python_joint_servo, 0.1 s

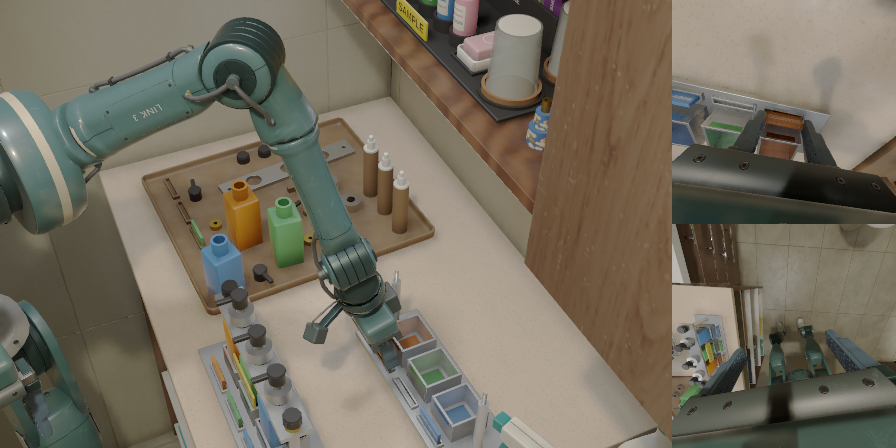R joints 119 15 -92 87 118 -97 74, 416 -9 353, 0 0 -100, 0 -100 0, 110. L joints -48 142 -21 102 -63 17 93, 364 537 42, 6 25 -97, -97 24 0, 51. Torso joints 463. Base. Camera 989 -34 1063, -58 46 -67, 63 78 -2
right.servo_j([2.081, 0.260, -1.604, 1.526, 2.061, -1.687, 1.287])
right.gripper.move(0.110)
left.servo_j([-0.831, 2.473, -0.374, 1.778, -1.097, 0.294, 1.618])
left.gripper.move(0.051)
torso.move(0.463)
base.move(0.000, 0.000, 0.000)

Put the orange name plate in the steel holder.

right.servo_j([2.080, 0.259, -1.605, 1.526, 2.060, -1.687, 1.287])
left.servo_j([-0.834, 2.470, -0.371, 1.775, -1.102, 0.294, 1.622])
left.gripper.move(0.046)
